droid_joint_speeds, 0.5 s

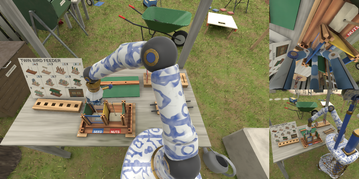R joints -15 39 42 103 -29 40 -110, 383 383 954, 1 19 -98, -100 0 -1, 6, tips 0 -12 146, 8 7 145, -8 7 146. Torso joints 579. Base. Head 0 54. Camera 13 151 1594, 59 0 -81, 0 -100 0

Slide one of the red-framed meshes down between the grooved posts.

[0.00, 0.00, 0.00, 0.00, 0.00, 0.00, 0.00, 0.91, 0.000, -0.003, 0.001, 0.007, 0.001, 0.002, -0.008, 0.002, 0.000, 0.000, 0.000, 0.000, 0.000, 0.00, 0.00]
